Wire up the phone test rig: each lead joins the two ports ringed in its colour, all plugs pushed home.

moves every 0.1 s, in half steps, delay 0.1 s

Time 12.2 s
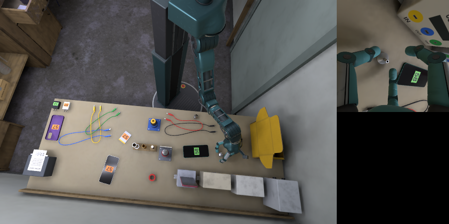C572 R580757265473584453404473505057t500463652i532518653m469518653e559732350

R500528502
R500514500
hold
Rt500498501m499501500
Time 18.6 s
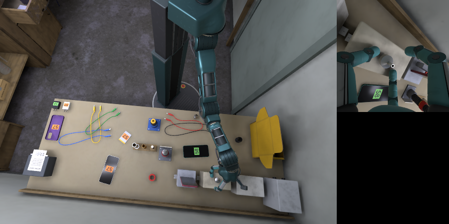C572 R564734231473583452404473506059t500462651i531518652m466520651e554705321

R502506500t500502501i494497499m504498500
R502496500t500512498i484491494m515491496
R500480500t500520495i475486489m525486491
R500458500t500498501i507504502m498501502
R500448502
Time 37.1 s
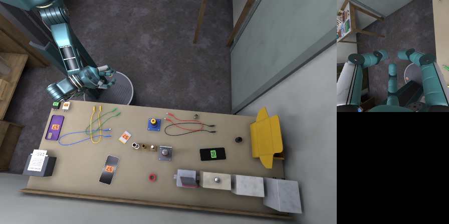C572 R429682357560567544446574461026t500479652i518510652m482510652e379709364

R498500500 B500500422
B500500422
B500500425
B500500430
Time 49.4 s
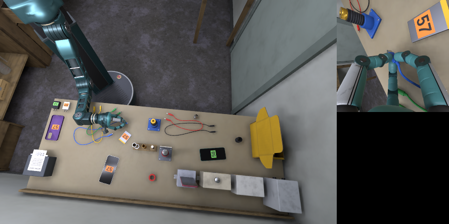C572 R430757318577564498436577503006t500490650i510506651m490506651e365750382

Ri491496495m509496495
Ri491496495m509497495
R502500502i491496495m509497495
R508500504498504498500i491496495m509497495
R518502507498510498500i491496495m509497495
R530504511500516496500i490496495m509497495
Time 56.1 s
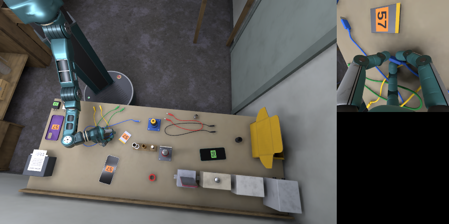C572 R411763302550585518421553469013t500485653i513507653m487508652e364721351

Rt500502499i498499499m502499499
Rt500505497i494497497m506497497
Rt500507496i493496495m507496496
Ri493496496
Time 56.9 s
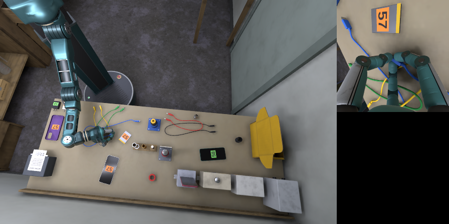C572 R412762302550585519421553469006t500491651i510506651m489507651e364721351

R500478502t500501499
Ri494497497
Ri494497497
Ri494497497
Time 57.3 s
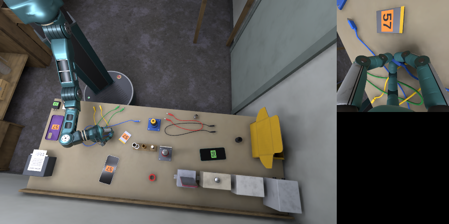C572 R412759302550585519421553469006t500491650i510506651m489506651e364721352

Ri494498497m507496496
R502500500500502500500t500501500i494498497
R502500500500506500500i493498497
R504500502500512500500i493498497m508497496
R506500504502520500500i493498497m508497496
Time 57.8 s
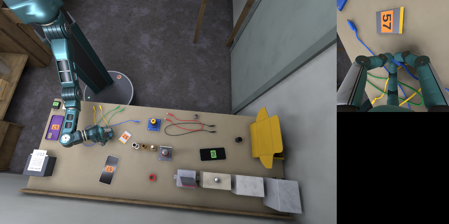C572 R412759302550585518421553470006t500490651i510506651m489506651e364722352

R510502508502528498500i493498497m508497496
R512502510502532496500i493498497m508497497
R514502510500536496500i493498496m508497496
R514502510500536498500i493498497m508497496
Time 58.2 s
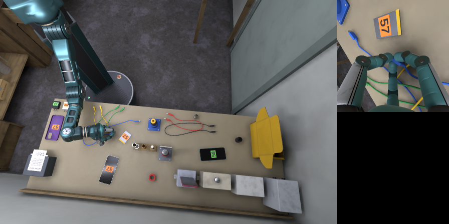C572 R414759303554584509417554487006t500490651i510506651m489506651e363733360

R514502512502536498500i493499497m508497496
R514502510502536496500i493499497m508497496
R514502510502538496500i493499497m508497496
R514504510500538498500i493499497m509497496
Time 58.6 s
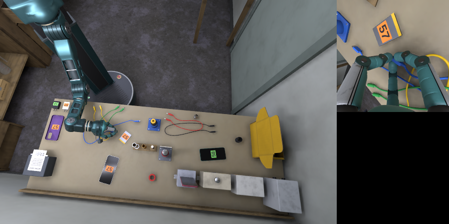C572 R417759305556583495418556510006t500490651i510506651m489506651e364743371

R514506510500534498500i492499497m509497496
R514508510500530498500i492499497m509497496
R512510508500526498500i492499496m509497495
R508510506500520498500i492499496m509497495
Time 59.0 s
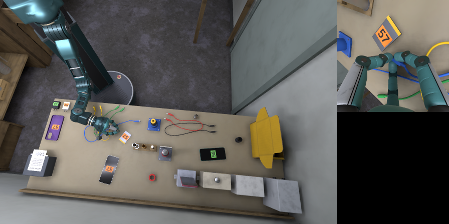C572 R420760306554582481424557531006t500490651i510506651m489506651e365750382

R504510502500512498500i492499496m509497495
R502514500t499500500i492499496m508497496
R502512500i492499496m508497496
Ri492499496m508497495
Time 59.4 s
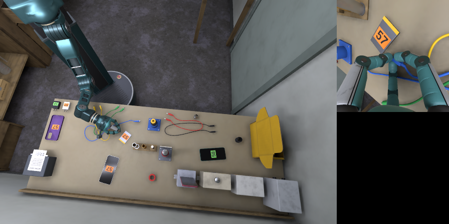C572 R421763307553581475428558538006t500490651i510506651m489506651e366753387

Ri492499497m508498496
Ri492499497m509497496
Ri492499496m509497495
Ri496500498m505498498
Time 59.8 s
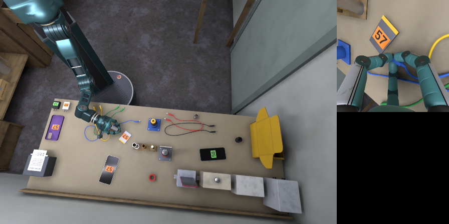C572 R421764307553581475428558538006t500490651i510506651m489506651e366753387

R500498500i500500499m500500499
Rt500499500i501500500m499501500
Rt500498500i501501500m499501500
Rt500497500i502501500m498501500
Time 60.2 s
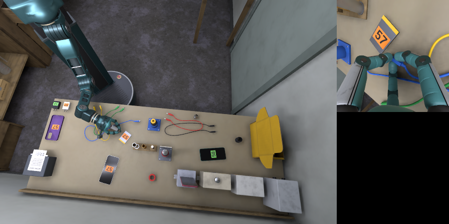C572 R421763307553581476428558538008t500490651i511506651m488507651e366753387

Rt500496500i502501500m498501500
Rt500492501i505503501m495503501
Rt500493501i505503501
Rt500495501
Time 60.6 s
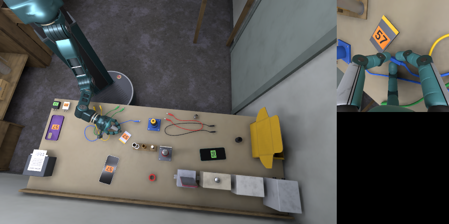C572 R421763307553581476428558538016t500485651i514508651m485509652e366753387

Rt500497501i504502501
Ri504502501m498501501
R500500500m497502500
R498488500i504502501m497502501
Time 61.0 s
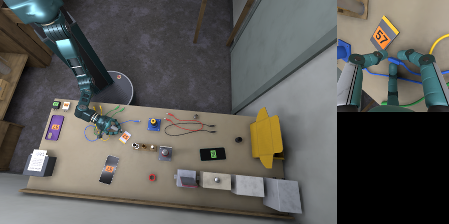C572 R421763307553581476428558538023t500479652i517510652m483510652e366753387

R494476500500498500500
R486466502498492496500i501501501m500500501
R478466503496486492500i499500500m501499500
R472474501496478488500
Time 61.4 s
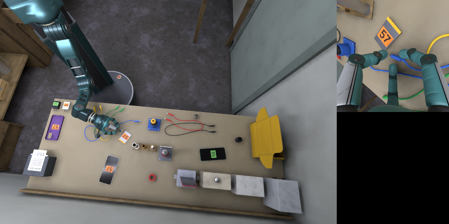C572 R419758307555580477428560535028t500479653i520511653m480511653e365752385

R470484499496472486500
R468490499493470484500
R470490501493472484500
R474490501494476486500
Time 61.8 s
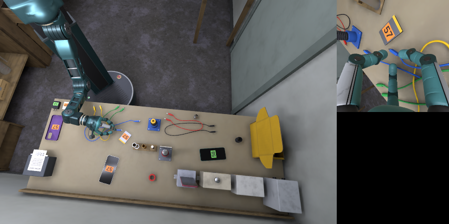C572 R413754308567573486429569517027t500479653i519511653m481511653e360750381

R480492501496480488500
R486496500498486492500
R492498500500490496500
hold
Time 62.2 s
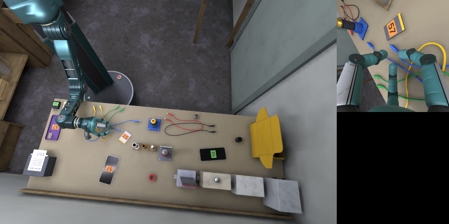C572 R409752308574567493433574506027t500479653i519511653m481511653e357747376

R498500500
hold
R500500500
R502500500
R508506500500498500500
R516512499500496500500
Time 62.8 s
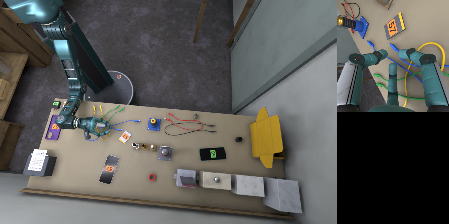C572 R409752308574567494433574505027t500479653i519511653m481511653e356746375

R530522499500492500500
R540530499498490500500
R538530499498490500500
R532524499500492500500
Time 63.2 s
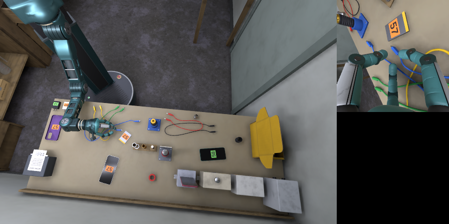C572 R415757308574567498433574502027t500479653i519511653m481511653e359745374

R518520501
R508518502
R504516500
R504514500
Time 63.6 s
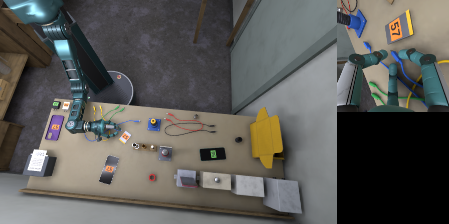C572 R419762308574567501433574499027t500479653i519511653m481511653e361745373

R502510500
hold
hold
Rt500506500i496498500m504498500
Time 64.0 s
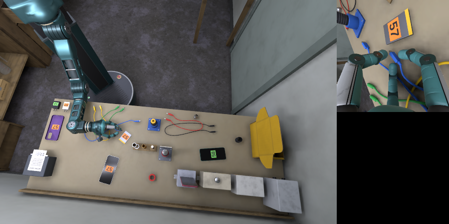C572 R420763308575567500434575499025t500479653i518511652m482510652e361745373

Rt500510500i491495500
Rt500505500m504498500
Rt500505500i496498500m504498500
Ri498499500m503498501
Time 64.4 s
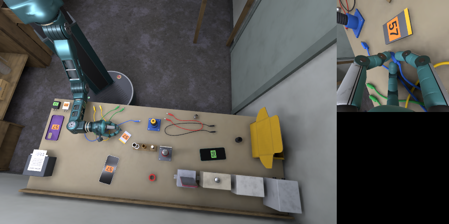C572 R420763308574567501433574499011t500486653i511506652m487508652e361745373

Rm504498500
Rt500503498i495497498m504498498
Rt500501500i498499500m502499500
R500498500m502499500
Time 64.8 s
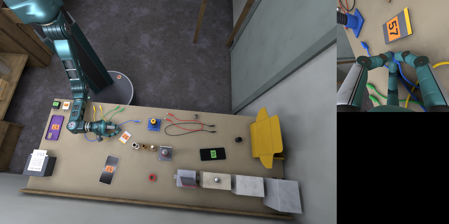C572 R420764308574567501433574499007t500490652i510506653m489506652e361745373

R500490500t500499501m503498500
R502482500i498499499
R502474500i497498499
R500472500i497498498m504498498
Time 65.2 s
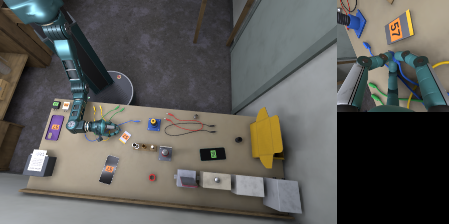C572 R420761308574567500433574499007t500490653i511506654m489506654e361745373

R500474500
R500480500i496498498
Ri496498498m504498498
hold
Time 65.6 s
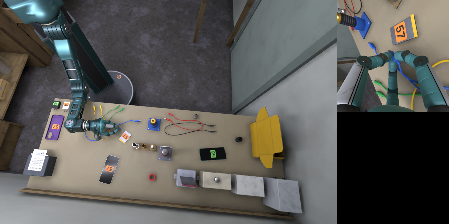C572 R420756308574567500433574499007t500490653i511506653m490506653e361744372

hold
R512500498500502500500i495497497m505497497
R528500495498504500500
R548498494498508500500
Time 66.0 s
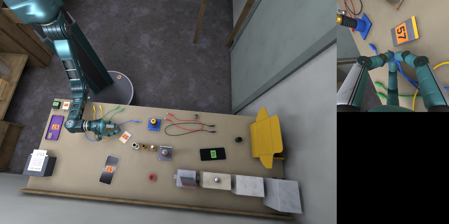C572 R422756308574567500433574500007t500490653i511506653m490506653e362744372

R564498494498510500500i495497497
R570498492498514500500m505497497
R570496492498516498500i494497497
R568496494498516498500
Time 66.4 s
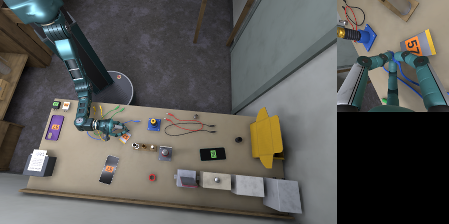C572 R435756306574567493433574504006t500490653i510506653m490506653e367745374

R564496494498516500500m506497497
R552496494500514500500
R536498497500510500500i494496497
R518498499
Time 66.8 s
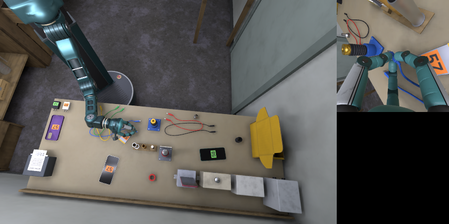C572 R447755304573567485434575511006t500490653i510506653m490506653e373745376

Ri493496497m506496497
hold
Rm507496497
hold
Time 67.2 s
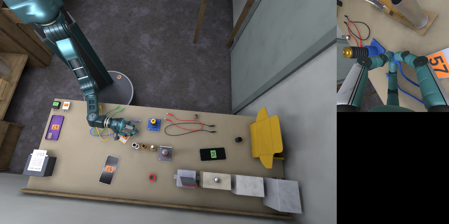C572 R449755304573567484434575512006t500490653i510506653m490506653e374745377

R500490500e500490500
R500476500i493496496e500476500
R500460500m507496496e500462500
R498450500m508496496e500456498
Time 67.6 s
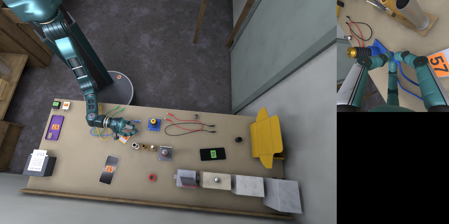C572 R449751304573567484434575512006t500490653i510506653m490506653e374743376

R500448500i492496496e500456498
R500454500e500458498
R500460500e500460500
R500462500e500460500
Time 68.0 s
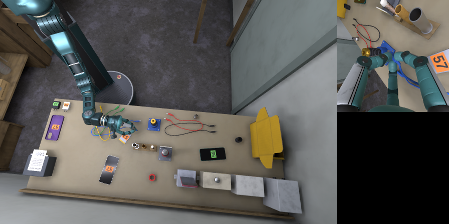C572 R449741304573567484434575512006t500490653i510506653m490506653e374734376

R500462500m508495496e500460502
R500470500m508495495e498460504
R500486500e498476504
Ri492495495m509495495
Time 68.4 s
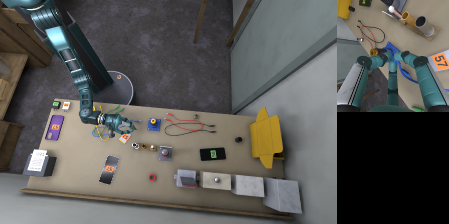C572 R449734304573567484434575512006t500490653i510506653m490506653e374725376

hold
hold
Ri491495495
R500496502
R500486502
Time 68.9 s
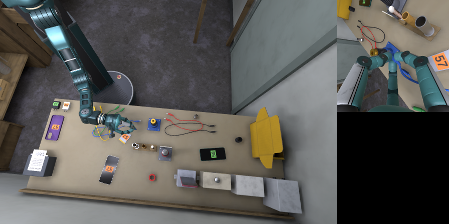C572 R449734304573567484434575512006t500490653i510506653m490506653e374724377

R502476500498502502500
R506476500492508510500
R512480502487512516500m509495495
R514484504483516523500
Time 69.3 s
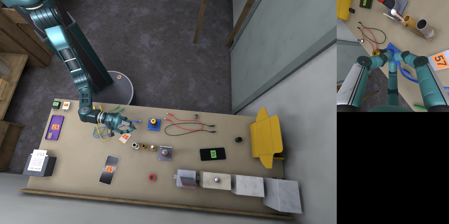C572 R449730304570568480432573511006t500490653i510506653m490506653e375724377

R516488503481518525500m510494495
R516490501479520525500
R516490501479520525500i490494495
R516490501479520527500
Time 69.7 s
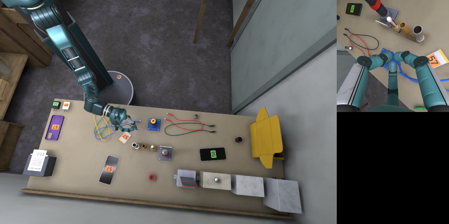C572 R452728304554575462422562511006t500490653i510506653m490506653e380725381

R516492501479520527500
R514494502479520525500m510494494
R514494502479520525500
R516494501479520527500
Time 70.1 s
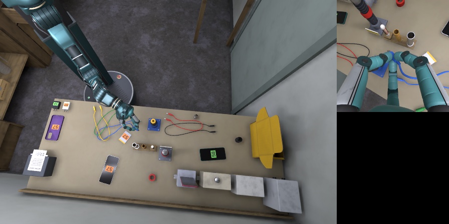C572 R455726304533576444414548515006t500490653i510506653m490506653e387725385

R516494501479518527500
R516496501479518527500i490494494
R516496499481520525500
R516494499479520525500
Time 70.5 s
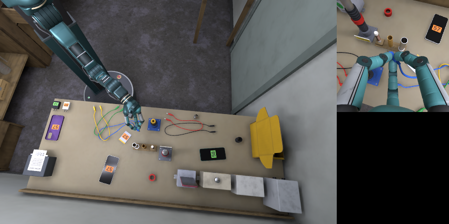C572 R457725304510570429408534521006t500489653i510506653m490506653e395724388

R516492499479520525500
R516494501483518523500
R516494501485514519500
R512496500488510514500
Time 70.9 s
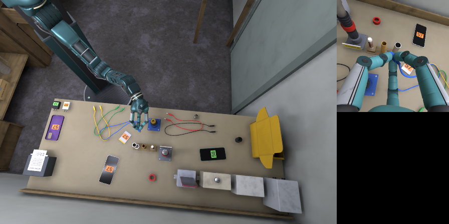C572 R460723304487559420407521530006t500489653i510506653m490506653e403720391

R508496500492506508500i489494494
Rm511494494
R500498500
Rm511494493
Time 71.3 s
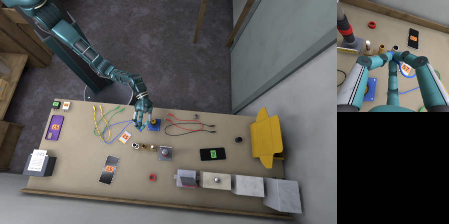C572 R462722304479553418407517534006t500489653i510506653m490506653e406718392

Ri489494493
R500500500
hold
R498500498
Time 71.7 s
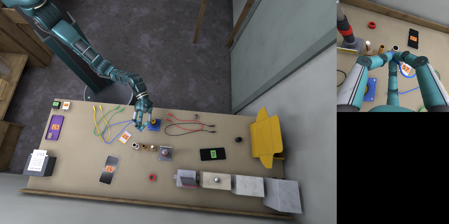C572 R462722304480553418407517534006t500490653i510506652m490506652e406718392

B500500502
R496500498 B500500503
R496500498500502502500 B500500505
R496500496 B500500506
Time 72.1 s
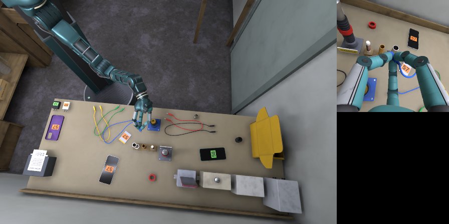C572 R462722304480553417407517533006t500490653i510506652m490506652e406718392

R494500494500502500500m512493494 B500500507
R490500490 B500500508
R488500488500502500500 B500500509
R486500488500504500500i489493494m512493493 B500500510
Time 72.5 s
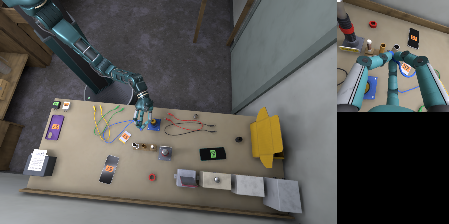C572 R463722305480553417407516533006t500489653i510506652m490506653e407718392

R484500487 B500500511
R481500485500504500500 B500500512
R479500483500504500500 B500500513
R479498481500504500500 B500500515
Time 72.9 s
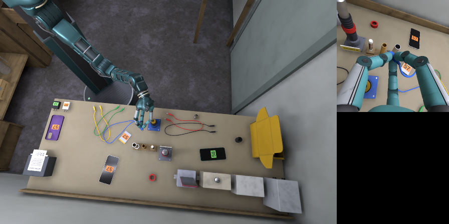C572 R464722306481553417407516532006t500489653i510506653m490506653e407718393

R477498479500506500500i488493493 B500500516
R475500477500506500500 B500500516
R471500475500506500500 B500500517
R469500475500506500500 B500500518
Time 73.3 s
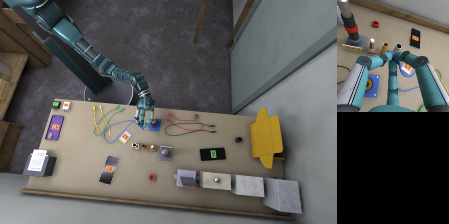C572 R466722306481553417406516532006t500489653i510506653m490506653e408718394

R467500473500508500500 B500500519
R467500471500508500500 B500500519
R465500469500508500500 B500500520
R465500469500506500500 B500500521
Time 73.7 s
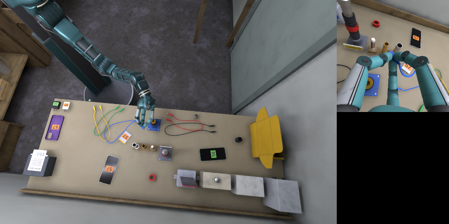C572 R466722307481553417406516531006t500489653i510506653m490506653e409718395

R463500467500508500500i487493493m512493492 B500500522
R463498467500508500500 B500500523
R461498465500508500500 B500500523
R459500463500510500500 B500500524
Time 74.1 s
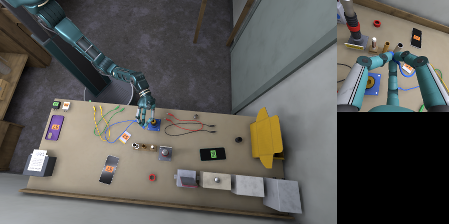C572 R467722308482553417406516530005t500489653i510506653m490506652e409718395

R457502461500510500500 B500500524
R457500461500510500500 B500500524
R457500461500510500500 B500500524
R457498459500510500500 B500500525
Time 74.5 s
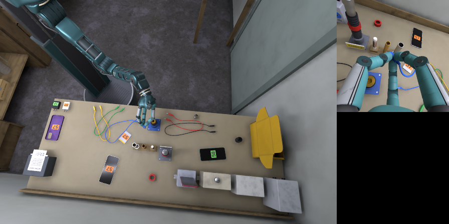C572 R467722308482553417406516530005t500489653i510506653m490506652e410718396

R457498459498508500500 B500500525
R455500462498510500500i487493492 B500500525
R453500460500510500500 B500500525
R455500460500510500500 B500500526
